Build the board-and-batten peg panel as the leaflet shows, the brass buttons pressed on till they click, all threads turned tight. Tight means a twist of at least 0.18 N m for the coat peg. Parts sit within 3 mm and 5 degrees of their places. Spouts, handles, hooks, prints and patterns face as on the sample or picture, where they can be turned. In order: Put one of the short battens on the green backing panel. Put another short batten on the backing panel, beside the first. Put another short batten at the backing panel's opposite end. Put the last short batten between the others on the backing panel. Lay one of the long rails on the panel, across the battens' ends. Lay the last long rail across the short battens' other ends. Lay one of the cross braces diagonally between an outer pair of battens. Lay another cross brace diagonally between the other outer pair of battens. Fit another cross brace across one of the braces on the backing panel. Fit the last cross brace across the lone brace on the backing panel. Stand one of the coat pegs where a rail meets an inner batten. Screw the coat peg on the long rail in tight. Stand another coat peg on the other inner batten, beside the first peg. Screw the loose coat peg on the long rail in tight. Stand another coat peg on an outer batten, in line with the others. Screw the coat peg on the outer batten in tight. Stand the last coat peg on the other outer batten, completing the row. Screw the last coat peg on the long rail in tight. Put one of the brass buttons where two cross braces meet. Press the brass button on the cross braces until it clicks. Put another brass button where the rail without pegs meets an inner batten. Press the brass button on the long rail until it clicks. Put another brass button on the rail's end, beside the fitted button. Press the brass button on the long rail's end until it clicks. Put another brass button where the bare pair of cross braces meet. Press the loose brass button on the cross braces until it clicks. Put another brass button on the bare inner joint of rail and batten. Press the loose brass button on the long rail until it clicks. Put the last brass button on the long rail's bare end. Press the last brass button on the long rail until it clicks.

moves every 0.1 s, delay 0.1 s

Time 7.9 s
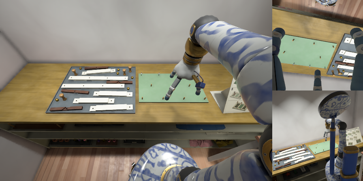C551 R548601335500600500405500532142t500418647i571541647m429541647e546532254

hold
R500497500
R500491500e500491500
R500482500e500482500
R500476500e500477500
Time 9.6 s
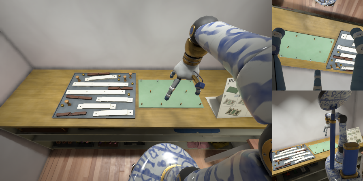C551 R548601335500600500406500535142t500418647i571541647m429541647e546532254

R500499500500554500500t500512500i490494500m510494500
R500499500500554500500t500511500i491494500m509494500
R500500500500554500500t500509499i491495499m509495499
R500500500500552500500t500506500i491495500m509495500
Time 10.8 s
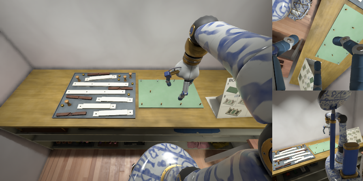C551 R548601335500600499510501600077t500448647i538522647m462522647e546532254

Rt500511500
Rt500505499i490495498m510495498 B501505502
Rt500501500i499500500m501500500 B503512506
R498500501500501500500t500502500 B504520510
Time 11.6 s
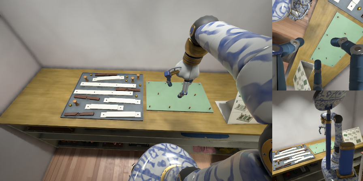C551 R548601335500600500510500599065t500459647i535520647m465520647e547532253

B510550524
B510553526
B511555527
B512558528
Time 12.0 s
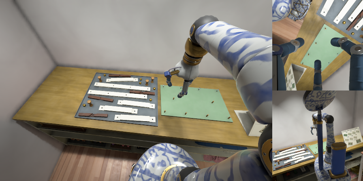C551 R548601335500600500510500599065t500459647i535520647m465520647e548532252

B512559528
B511559528
B511557527
B511555527
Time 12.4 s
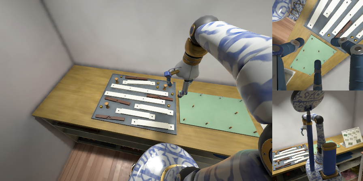C551 R548601335500600499510501599065t500459647i535520647m465520647e548532252

B511553526
B510549524
B509545521
B508539519
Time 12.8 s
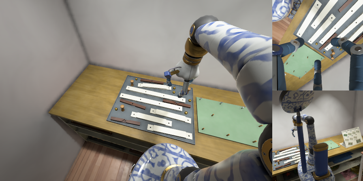C551 R548601335500600499510501599065t500459647i535520647m465520647e546532254

B507533516
B505526513
B504519509
B503511506
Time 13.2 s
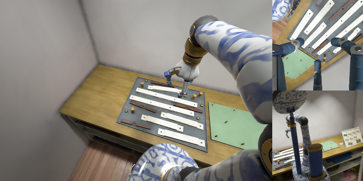C551 R548601334500600499510501599065t500459647i535520647m465520647e547532253

hold
hold
hold
hold
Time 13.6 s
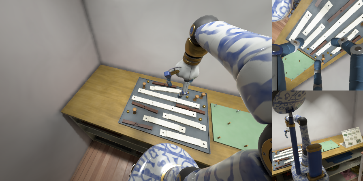C551 R548601335500600500510500599065t500459647i535520647m465520647e545532254

hold
R501500501
R501500506
R502501515500501501500
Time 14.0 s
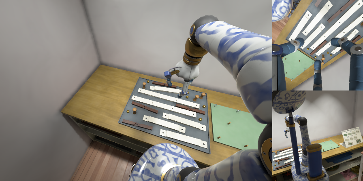C551 R548601335500600500510500599065t500459647i535520647m465520647e546532254

R505504526500501503500
R507507536501501503500
R509511544501502503500
R511516551501502503500
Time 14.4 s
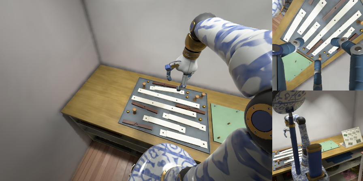C551 R550603347496600500512501599065t500459647i535520647m465520647e548534264

R513523555501503503500e510520554
R514530559501503502500e508526557
R514537560501503501500e507533558
R515544558501503500500e507539556
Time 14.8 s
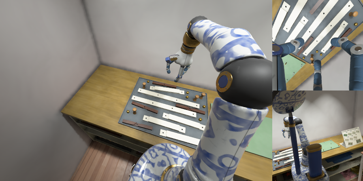C551 R556614371492600499516502599065t500459647i535520647m465520647e553543288

R515550554501503499500e505544552
R513553549501502498500e502547547
R510554543501501497500e500549540
R508553536501501496500e499548533
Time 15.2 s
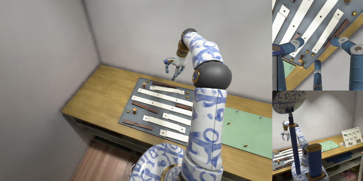C551 R561635393494600499519502598065t500459647i535520647m465520647e556562311

R506550529e498545526
R504544522501500497500
R502537516501499497500
R501528511501499497500
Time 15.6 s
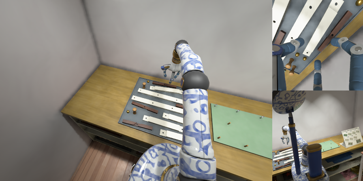C551 R564655405498600499520501598065t500459647i535520647m465520647e555582324

R500517507
R500508503
hold
hold
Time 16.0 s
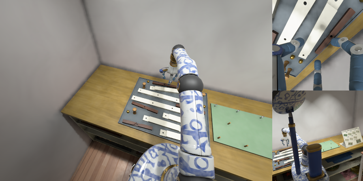C551 R564662407500600500519500598065t500459647i535520647m465520647e555590327

hold
hold
R500508502
R500517503
R501527503
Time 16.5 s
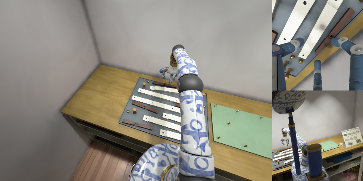C551 R564663408500600500519500598065t500459647i535520647m465520647e555590328

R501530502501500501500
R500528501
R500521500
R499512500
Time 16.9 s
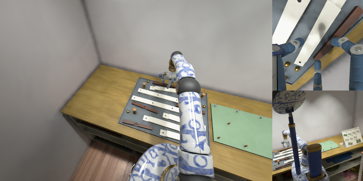C551 R564675408499600500519500598065t500459647i535520647m465520647e555596329

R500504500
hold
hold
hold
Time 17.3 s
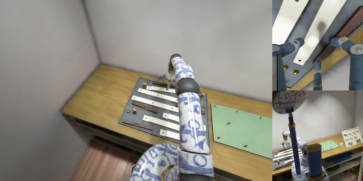C551 R564678408499600501519500598065t500459647i535520647m465520647e555597329

hold
R492505500t500499500i501501500m499500500
R484510500
R485514499499500499500
R491515499
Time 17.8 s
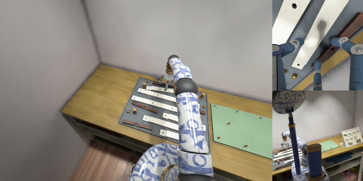C551 R560681408499600500519500598066t500459647i536521647m464520647e554598330

R496517500
R499516500
R500512499
R501508500t500503500i497498500m502499500
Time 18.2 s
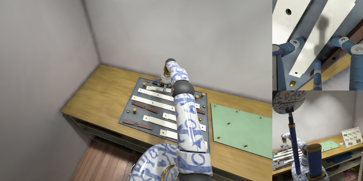C551 R558687408500600500519500598067t500458647i536521647m464520647e552602331

R501504500t500508500i493495500m507496500
R500502500t500512500i489494500m510494500
Rt500512500i489494500m511494500
Rt500503499i497498499m503498499
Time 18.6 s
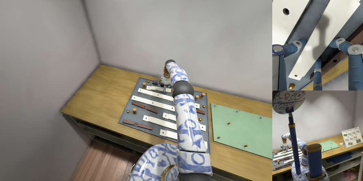C551 R558689408500600500519500598055t500464647i530518647m469518647e552603331

Rt500509496i491492495m509493495
Rt500516493i483487491m516487491
R500500500t500518493i483486491m517487492
Rt500521493i485486493m514487494
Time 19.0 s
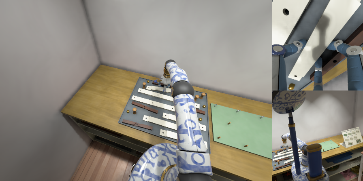C551 R558689408500600500519500598045t500465646i524516645m476516645e552603331

Rt500520494i487488494m513489495
Rm510489495
R500498500i490488495m509488495
R501491500
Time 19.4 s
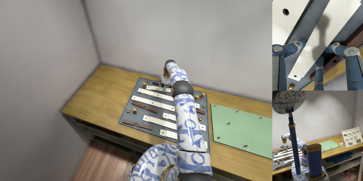C551 R558689408500600500519500598037t500465647i516516643m484516643e552603331

R502481498500499500500i491488494m509489494
R510474493500497500500
R519472486500494500500
R531474478499490500500
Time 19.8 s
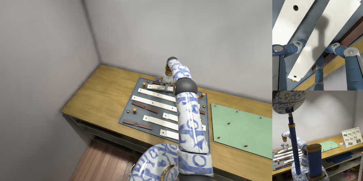C551 R561681406500600500516500599036t500465647i515515643m484515643e553597329

R539478472499487500500
R543483469499485500500m507489495
R545487468498485500500
R545490468498485500500
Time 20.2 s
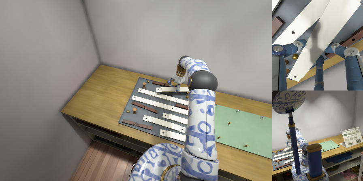C551 R578673395500600500497500600036t500465647i515516643m485515642e561580322

R546492468498485500500
R545494468499485500500
R545495467499485499500
R545496467499485499500
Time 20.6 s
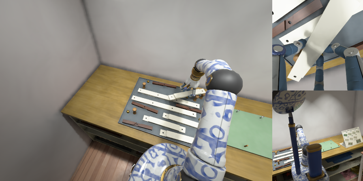C551 R597670381500600498474502597036t500465647i515516643m485515643e572572314

R545496468498485499500
R545497468498485500500
R546498467499485500500
R546499467499485499500t500520493i493487495m506488496
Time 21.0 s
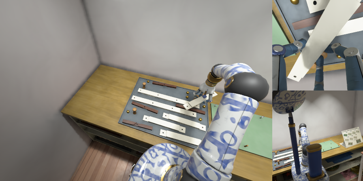C551 R614669369501600497456503590036t500465647i515516643m485515643e582568306

R545500468499485499500
R544500468499485499500
R545501467499485499500
R545501467499485499500
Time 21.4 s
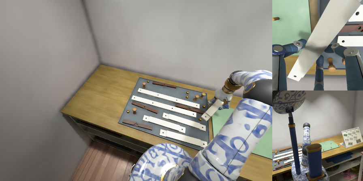C551 R636669353503600497435504576036t500465647i515515643m485515643e592567298

R545502468499485499500
R546502468500484499500
R545503468500485499500
R545504467499485499500
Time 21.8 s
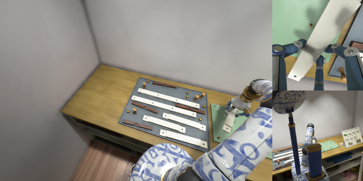C551 R656670340504600497419505558036t500465647i515515643m485515643e602570290

R544505468499485499500
R542506470500486499500
R539508472500487499500
R529512479500490499500
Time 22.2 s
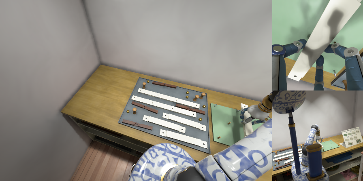C551 R674673326505600498408506540036t500465647i515515643m485515643e611576282

R517514487500494499500
R508509494
R503503498500499499500
hold
